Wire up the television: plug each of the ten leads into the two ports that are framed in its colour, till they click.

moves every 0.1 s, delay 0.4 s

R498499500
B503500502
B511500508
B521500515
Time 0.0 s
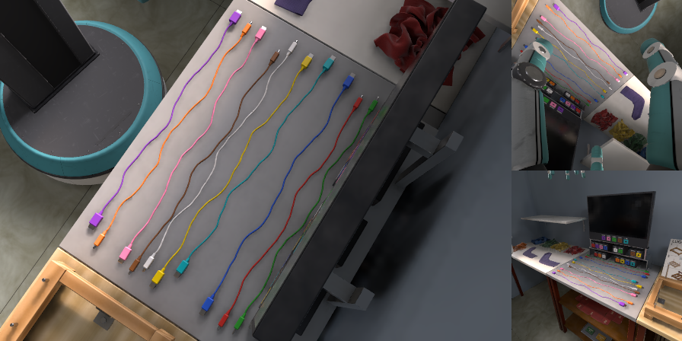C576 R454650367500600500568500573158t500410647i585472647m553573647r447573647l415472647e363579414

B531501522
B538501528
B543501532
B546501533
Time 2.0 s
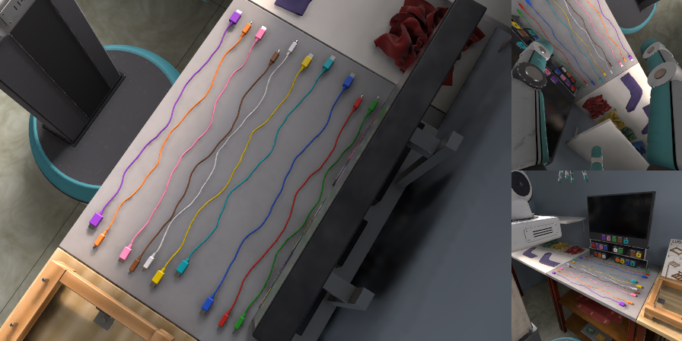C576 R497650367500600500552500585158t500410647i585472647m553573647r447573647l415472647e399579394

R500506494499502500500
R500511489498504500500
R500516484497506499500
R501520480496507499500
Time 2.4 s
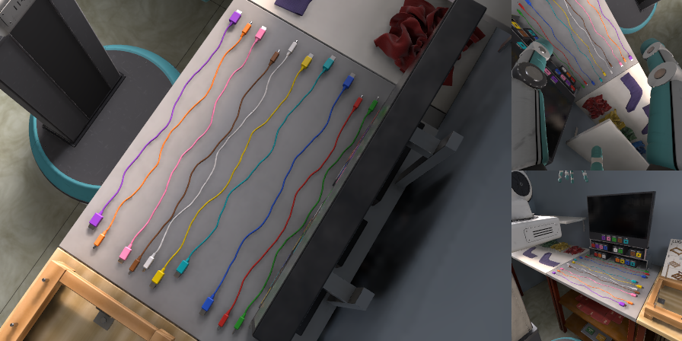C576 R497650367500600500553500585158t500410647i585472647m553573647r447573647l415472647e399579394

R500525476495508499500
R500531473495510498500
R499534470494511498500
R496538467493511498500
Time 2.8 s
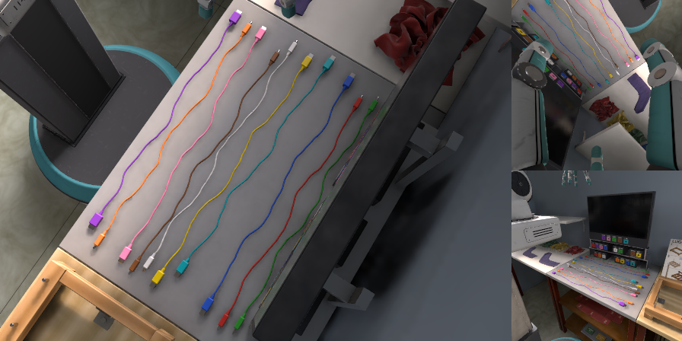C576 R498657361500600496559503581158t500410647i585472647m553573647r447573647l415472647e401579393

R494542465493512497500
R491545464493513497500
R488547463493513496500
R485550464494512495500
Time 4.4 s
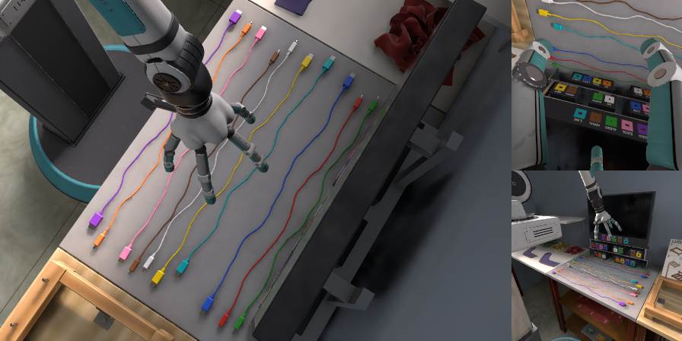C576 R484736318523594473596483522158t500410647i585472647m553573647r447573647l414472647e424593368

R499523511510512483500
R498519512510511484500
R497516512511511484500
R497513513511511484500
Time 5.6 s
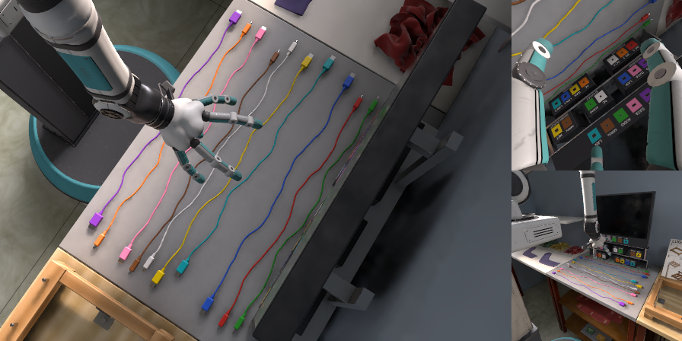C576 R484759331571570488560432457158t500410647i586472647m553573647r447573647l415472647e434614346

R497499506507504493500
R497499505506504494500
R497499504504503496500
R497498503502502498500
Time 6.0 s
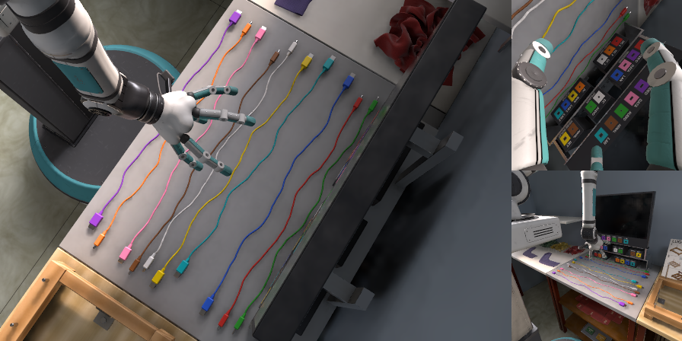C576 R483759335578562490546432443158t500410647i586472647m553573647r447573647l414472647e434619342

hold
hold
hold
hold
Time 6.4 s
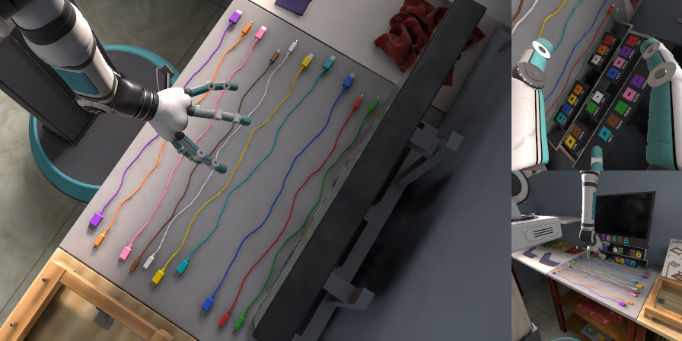C576 R482759337581558490539434436158t500410647i586472647m553573647r447573647l414472647e434621340

hold
hold
R498499501
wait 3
R500497504501498499500t500503500i497501500m498497500r502497500l503501500
R502496509501496499500t500507500i494502500m496495500r504495500l506502500
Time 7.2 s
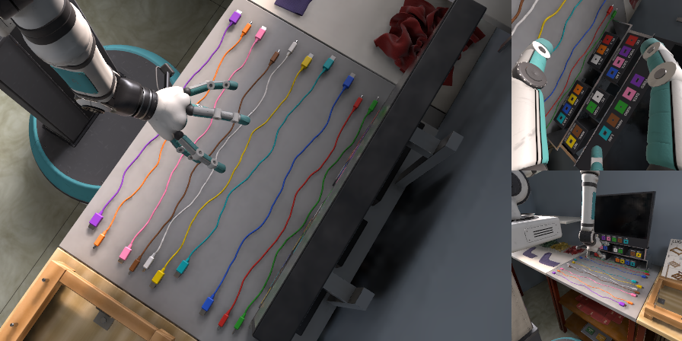C576 R482759337581558490539434436158t500410647i586472647m553573647r447573647l414472647e434621340

R503495512501495500500t500509500i491503500m495493500r505493500l509503500
R504496513502494500500t500510500i491503500m494492500r506492500l509503500
R508497513502493500500t500509500i490503500m494492500r506492500l510503500
R511500513502492500500t500507500i490503500m494491500r506491500l510503500
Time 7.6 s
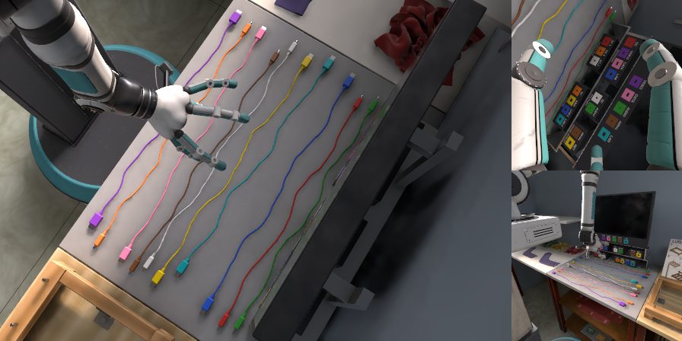C576 R482758339582557493541434437156t500414647i582473647m550570647r449570647l418473647e434620340

R512501515502491500500t500505500i490503500m494491500r506491500l510503500
R513502516502491500500t500505500i490503500m494491500r506491500l510503500
R513502516502490500500t500506500i490504500m494491500r506491500l510504500
R513502516502490500500t500507500i490504500m493491500r507491500l510504500
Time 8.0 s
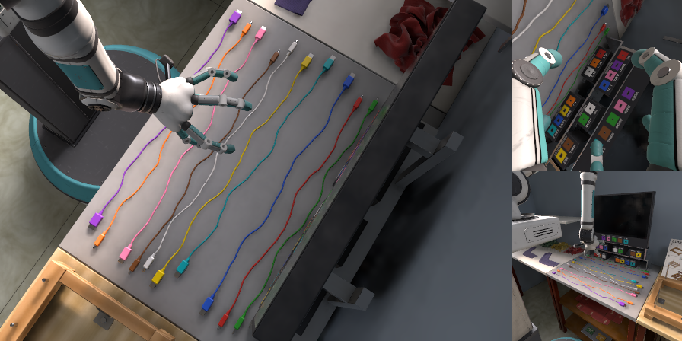C576 R486757345582558502547436439131t500426647i570477647m543559647r457559647l430477647e436619342

R513503515501490501500t500508500i489504500m493491500r507491500l511504500
R513504516501490501500t500509500i489503500m493491500r507491500l511503500
R513504516501490501500t500509500i489503500m493491500r507491500l511503500
R513504516501490501500t500508500i489503500m493491500r507491500l511503500
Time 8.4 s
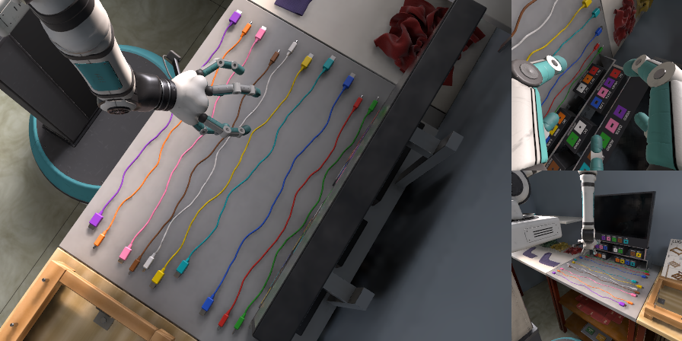C576 R492758353580558516556438445109t500433647i558482647m536548647r464548647l442481647e439621345

R512504516500490502500t500509500i489504500m493491500r507491500l511504500
R511505515500490502500t500509500i489504500m493490500r507490500l511504500
R511505515500491501500t500510500i489504500m493490500r507490500l511504500
R511505515500491502500t500511499i494502499m497495499r503495499l506502499
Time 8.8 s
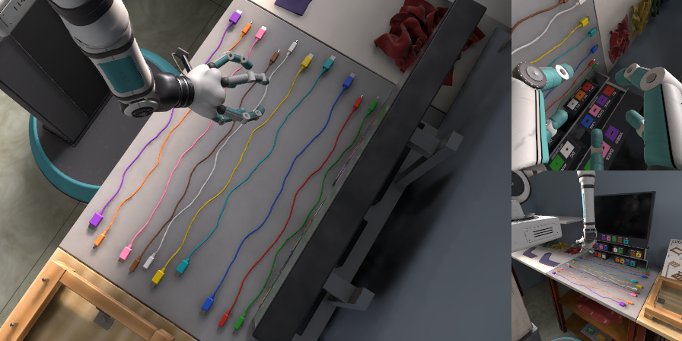C576 R498761360576559528564439453084t500444647i545485647m527538647r473538647l455485647e444622348

R511506515499490502500t500511499i494502499m497496499r503496499l506502499
R511506515499490502500t500511500
R510506514499491502500t500503499i494502498m496495498r504495498l506502498
R510506514498491502500t500515494i477507489m485480489r515480489l523507489
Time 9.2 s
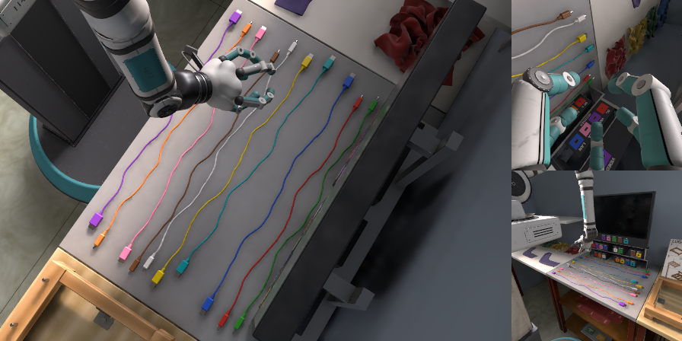C576 R503763367569561538572441463058t500456647i533490647m520527647r480527647l467490647e448624352

R510507514498490502500t500502500i501500501m500500501r500500501l499500501
R511507513498490502500t500501502
R511508512497491502500t500497503
R510509512497491502500
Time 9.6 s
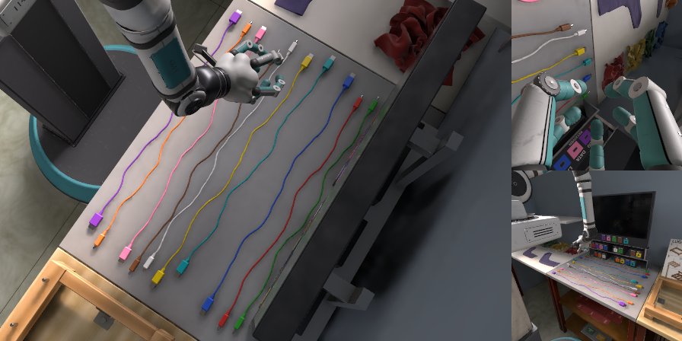C576 R508767374561564546578443475038t500468645i523493643m514520644r486520644l477493643e452627356

R511509513497491502500
R512510511496491502500
R512512511496491502500
R512513511496492501500
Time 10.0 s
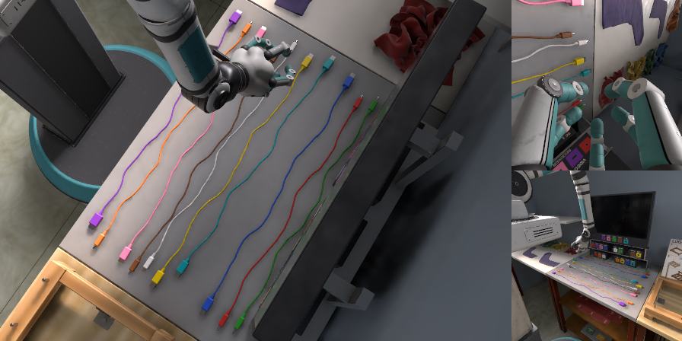C576 R513771380552568552583445489044t500469646i529491647m517524647r483524647l471491647e456630360

R513514510496492501500
R514515509495492501500
R513516507495493501500
R512517506496494501500
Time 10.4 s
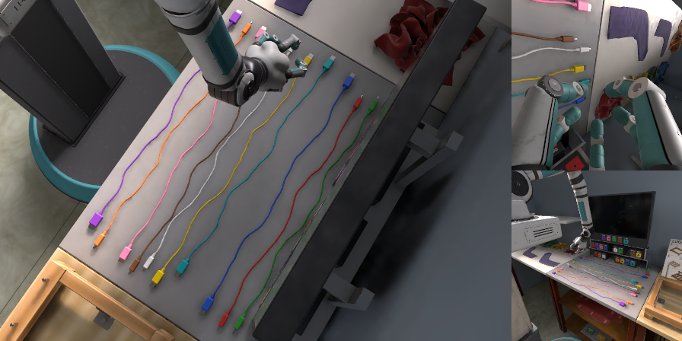C576 R519777385543572554585447504045t500469647i529491647m518525647r482525647l471491647e461635364

R510517505497495500500
R509517504497496500500
R507515501498497500500
R504513500
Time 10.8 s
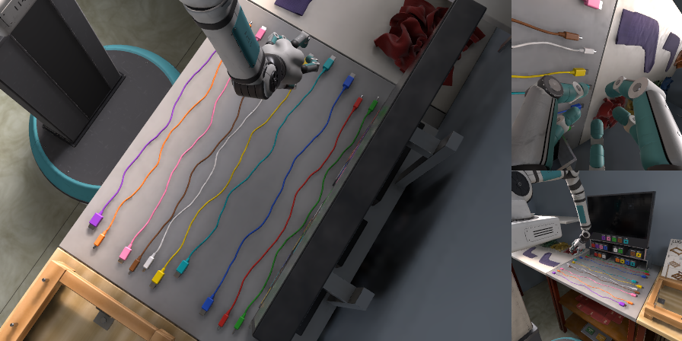C576 R525784388535577554585450516045t500469647i529491647m518525647r482525647l471491647e465642368

R503512499499499500500
R502510499
R501505499
R499501500
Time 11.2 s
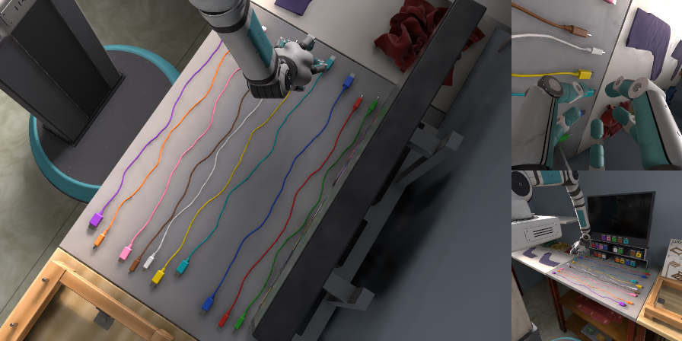C576 R528791389533578553584450522045t500469647i529491647m518525647r482525647l471491647e467650370

hold
hold
hold
hold
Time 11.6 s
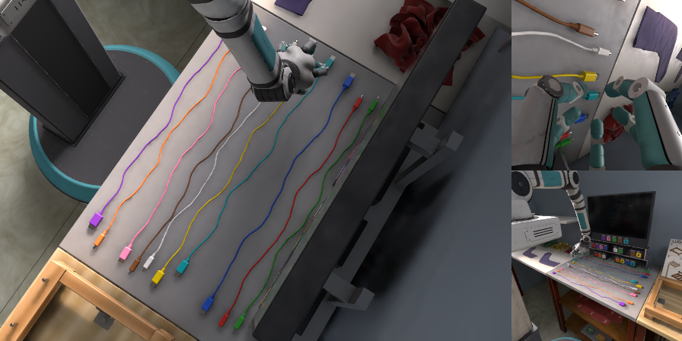C576 R529795389532579553584451523045t500469647i529491647m518525647r482525647l471491647e468653370

R499499499
R499498499
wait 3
R501510505
R503520511500501499500
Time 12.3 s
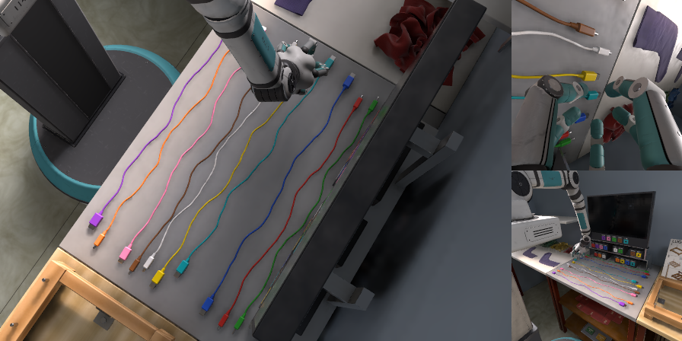C576 R529794389532579553584450523045t500469647i529491647m518525647r482525647l471491647e468652370

R503523514500502499500
R504520513
R504517513500501500500
R504513511
R504509509
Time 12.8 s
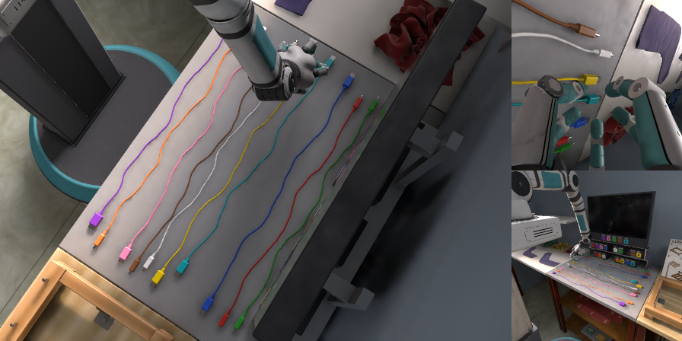C576 R531800392533579552584450522045t500469647i529491647m518525647r482525647l471491647e470659372

R503506508499501499500t500502500i498500500m499498500r501498500l502500500
R502504505t500505500i494501500m497495500r503495500l505501500
R499503502500500500500t500508500i491503500m495493500r505493500l509503500
R498502500t500510500i490503500m494491500r506491500l511503500
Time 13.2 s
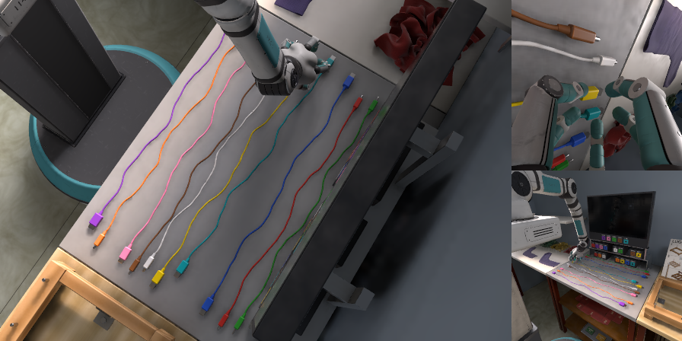C576 R533808398533579552584450521045t500469647i529491647m518525647r482525647l471491647e471666376

R499502499t500503500i489504499m493491499r507491499l503501499
Rt500501499i493502499m496495499r504494499l504500498
Rt500504498i496502497m497496497r503496497l509499496
Rt500508496i493502494m495494494r505494494l515501494
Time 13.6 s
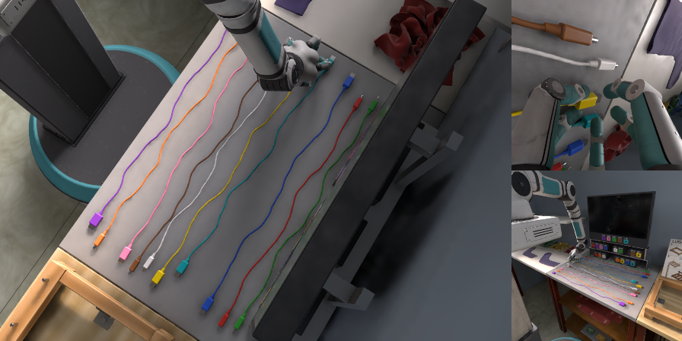C576 R534810399534579551584450521033t500475647i523492647m514520647r486520647l475493647e471667377

R499499500i495502496m497495496r503496496l513500495
Rl511500495
Rm499499499r501499499l510498496
Ri498501499l510497496
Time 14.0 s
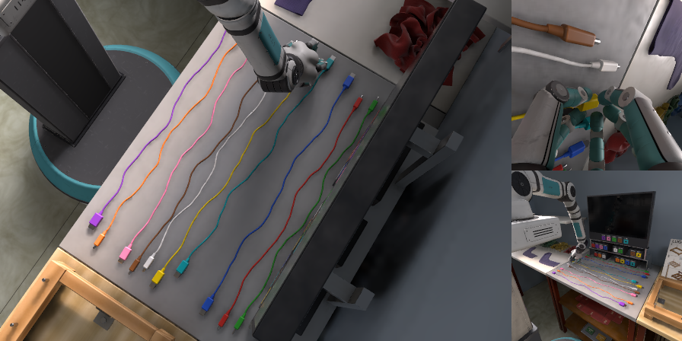C576 R534810399534579551584450521019t500478646i514495645m509512645r491512645l478496647e471668377

Rm499498499l510496496
Rt500506497i498501498
Ri497501498m498498498
Rt500507497r502498498l511496495
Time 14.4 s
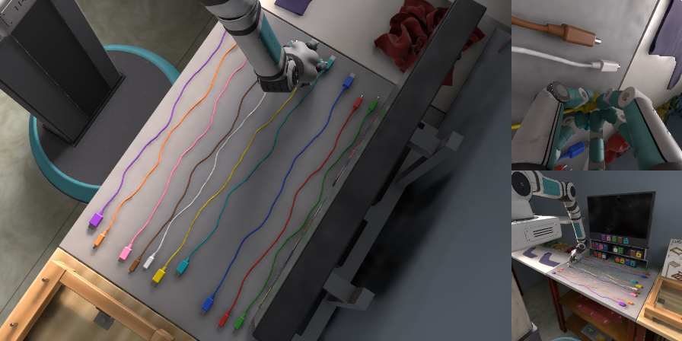C576 R534811399534579551584450521013t500479645i511496642m507509642r493509642l481500645e471668377

hold
Ri498502498l511495495
Ri497503498m498498498
R498497499t500509495i495503497m497496497r503496497l514495494
R497489497t500512494i493503496m495494496r505494496l516496493
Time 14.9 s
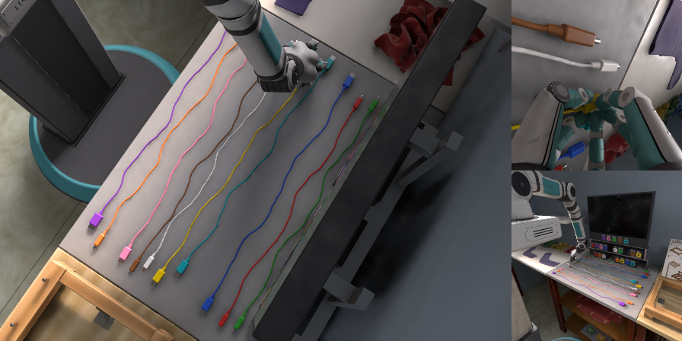C576 R534811399534579551584450521012t500480645i511496642m506509642r493508642l481500645e471668377

R496480494500501500500i492503495m495493495r506494495l517496492
R493472487501504500500t500512493r506494495l517496492
R490468480502508500500
R487469471503512500500t500513493l517495492
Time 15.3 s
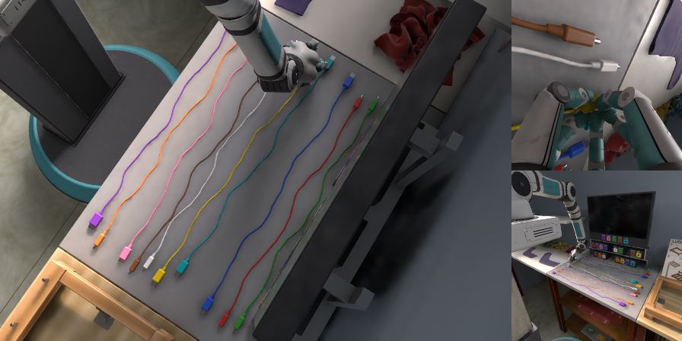C576 R534810399534579551584450521011t500480645i509496641m506508641r493508641l482501644e471666377

R486473465504516500500
R486481462504518499500
R486487463504519499500
R486491464504519499500
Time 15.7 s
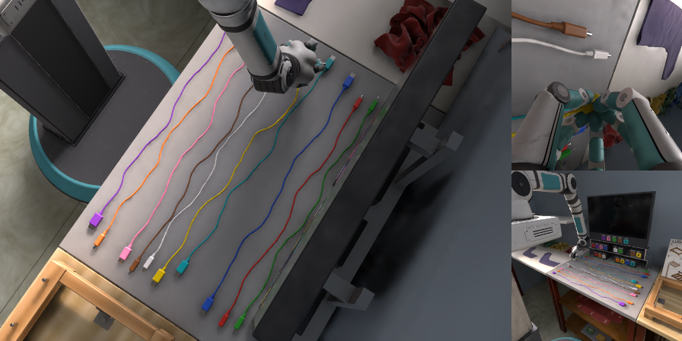C576 R531798392539578550585450513010t500480645i507496640m506508641r494507641l482501644e469653371

R487493463504518499500
R486495463503518498500m495493495r505494495l517493492
R486495463503519498500
R485496464503519498500
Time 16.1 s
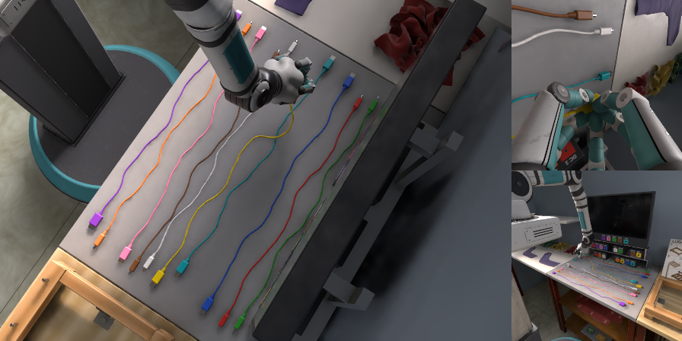C576 R526790376552575542585449486010t500480645i507496640m506508641r494507641l482501644e463646362

R485497464503519497500
R486498463503519497500
R485500463503519497500
R485501464503519497500
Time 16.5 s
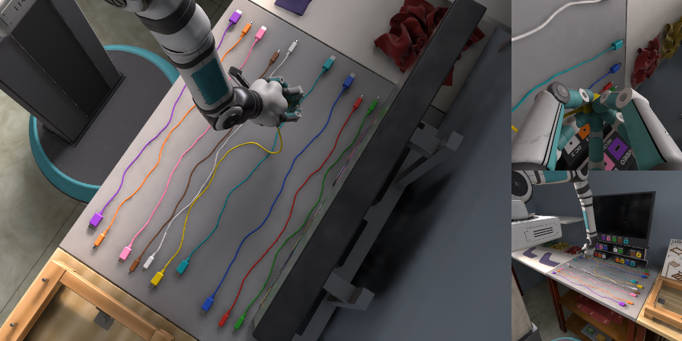C576 R521788359564571529576449460010t500480645i507496639m506507641r494507641l482501644e458645353

R485502464502519497500
R485503464502519496500t500513492l517492492
R485505464502519496500
R485507464502519496500
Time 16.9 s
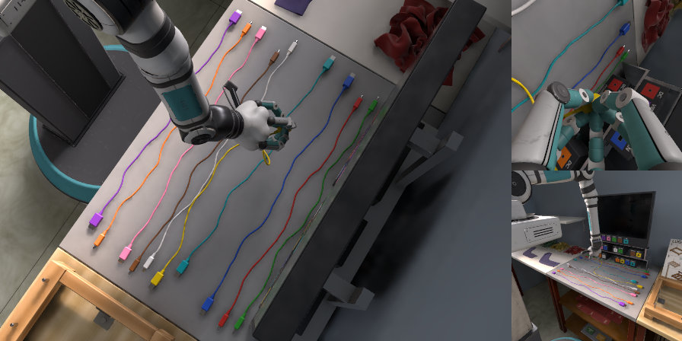C576 R515788343573567513559448438010t500480645i507495639m506507641r494507641l482501644e453646345

R485508464501519496500
R485511465501519496500
R487513464501519496500l517491493
R492517462500519496500
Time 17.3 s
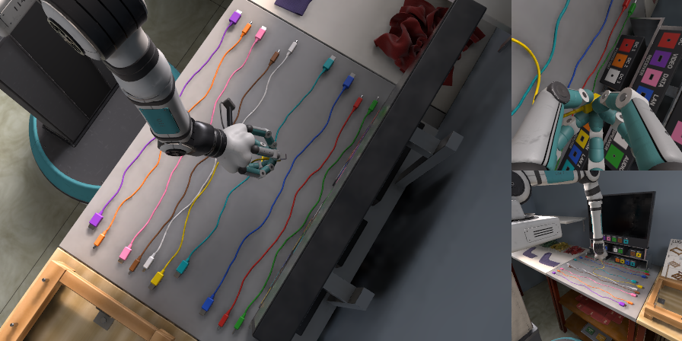C576 R509790326577563494536448423010t500480645i506495639m506507641r494507641l482501644e449650339

R498520460500518497500
R507520465500513497500
R514518471500509498500
R516513480
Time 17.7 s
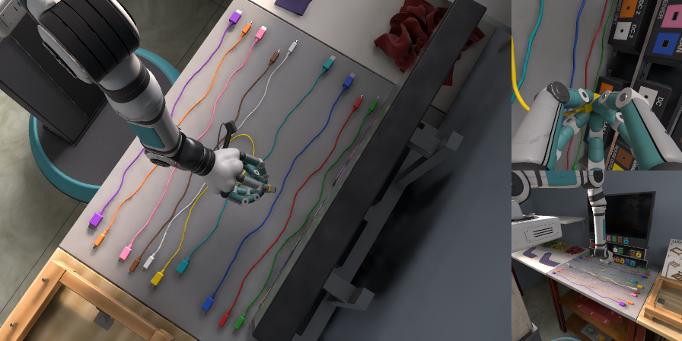C576 R504795310576559473510448415010t500480645i506495639m506507641r494507641l482501644e447659335

R514508488499502500500
R508504495
hold
hold
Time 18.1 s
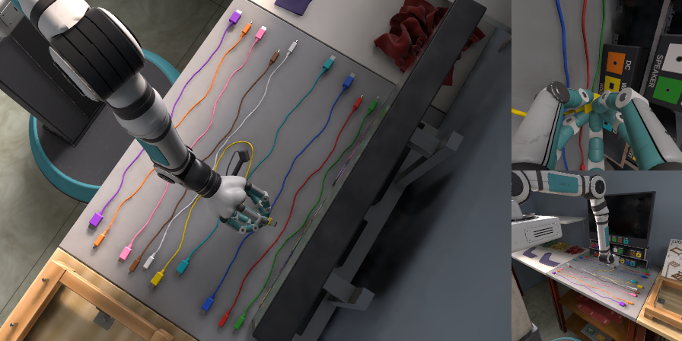C576 R508804295573556460493449414010t500480645i506495639m506507641r494507641l482500645e447670335

hold
Rl517490492
R499499500
R500499499501500501500
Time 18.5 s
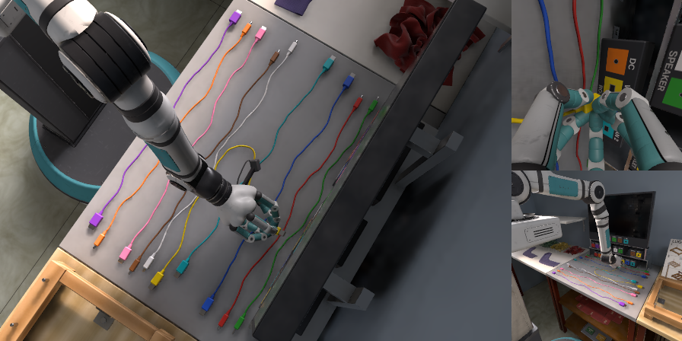C576 R511806292572556459492448415010t500480645i506495639m506507641r494507641l482500645e448672336

R502498498503501503500
R505497497505502505500
R506497496506502506500
R507497496506502506500
R506498496505502506500
R506497496505501505500
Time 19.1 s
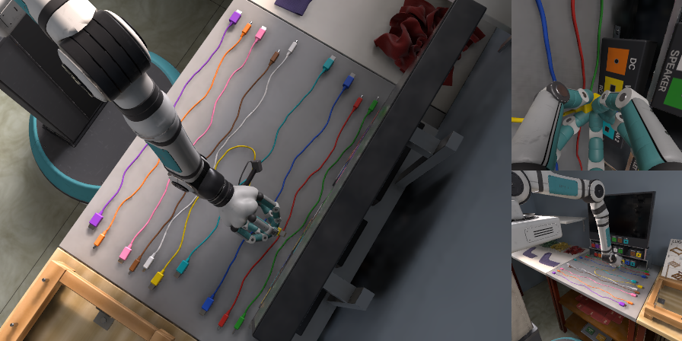C576 R512806292569561460493451413010t500480645i506495639m506507641r494506640l482500644e448670336

R506497496504501505500
R505498496503501504500
R506498496503501503500
R506498496
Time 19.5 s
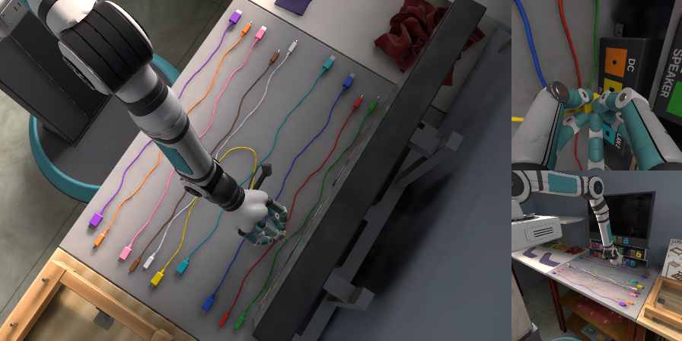C576 R515805290563569464495458409010t500480645i506495639m506507641r494506640l482500644e449666337

R505499496
R503500497
R503499498
R502498499
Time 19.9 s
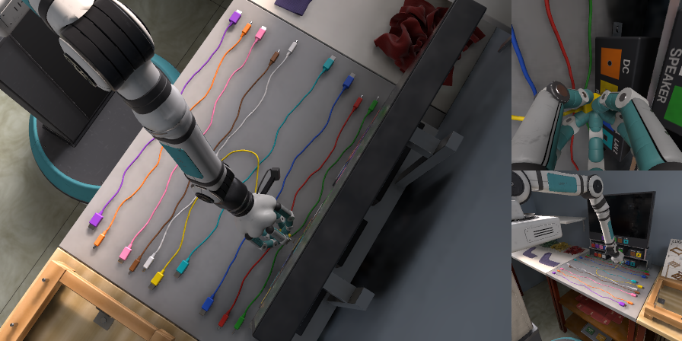C576 R518805288559574466496461408010t500480645i506495639m506507641r494506640l482500644e450666338

R502498499
R501499499
hold
hold
